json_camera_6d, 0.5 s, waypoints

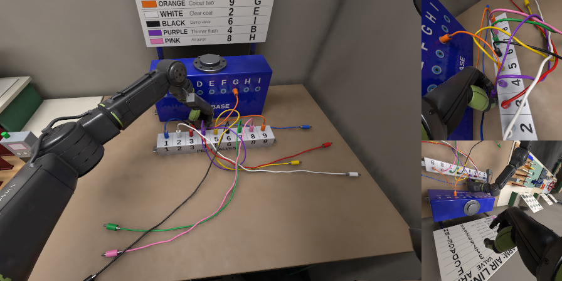R 99 -392 378, -7 -21 98, -70 71 10, 15, tips 15 26 124, 15 69 126, 6 44 74, -10 40 66, -22 39 59. L -41 -37 665, -18 77 61, -87 17 -46, 10, tips 15 -29 124, 15 -65 125, 6 -43 75, -10 -41 66, -21 -39 60. Base. Head -6 49. Camera 506, 0 -66 -75
{"right": {"position": [0.099, -0.392, 0.378], "rotation": [0.710, 0.677, 0.193, -0.701, 0.706, 0.101], "gripper": 0.015, "thumb": [0.015, 0.026, 0.124], "index": [0.015, 0.069, 0.126], "middle": [0.006, 0.044, 0.074], "ring": [-0.010, 0.040, 0.066], "little": [-0.022, 0.039, 0.059]}, "left": {"position": [-0.041, -0.037, 0.665], "rotation": [0.461, 0.614, -0.641, -0.870, 0.170, -0.463], "gripper": 0.010, "thumb": [0.015, -0.029, 0.124], "index": [0.015, -0.065, 0.125], "middle": [0.006, -0.043, 0.075], "ring": [-0.010, -0.041, 0.066], "little": [-0.021, -0.039, 0.060]}, "base": [0.000, 0.000, 0.000], "head": [-0.103, 0.851]}

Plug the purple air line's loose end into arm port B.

{"right": {"position": [0.099, -0.392, 0.378], "rotation": [0.711, 0.677, 0.193, -0.700, 0.707, 0.101], "gripper": 0.015, "thumb": [0.015, 0.026, 0.124], "index": [0.016, 0.069, 0.126], "middle": [0.006, 0.043, 0.074], "ring": [-0.010, 0.040, 0.066], "little": [-0.022, 0.039, 0.059]}, "left": {"position": [-0.042, -0.037, 0.665], "rotation": [0.461, 0.614, -0.641, -0.870, 0.170, -0.463], "gripper": 0.000, "thumb": [0.015, -0.037, 0.124], "index": [0.016, -0.056, 0.126], "middle": [0.006, -0.044, 0.074], "ring": [-0.010, -0.041, 0.067], "little": [-0.021, -0.039, 0.059]}, "base": [0.000, 0.000, 0.000], "head": [-0.103, 0.851]}
